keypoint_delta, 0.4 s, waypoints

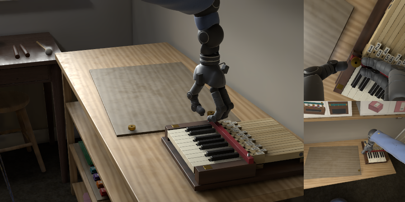R 169 637 1454, 0 100 0, 63 0 -77, 32, tips 0 -28 159, 15 27 160, -15 26 160. Base. Camera 714, 0 37 93, 100 1 0

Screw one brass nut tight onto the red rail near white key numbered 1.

R508500507503500495497500502t500500500i500500500m500500500 B500500500
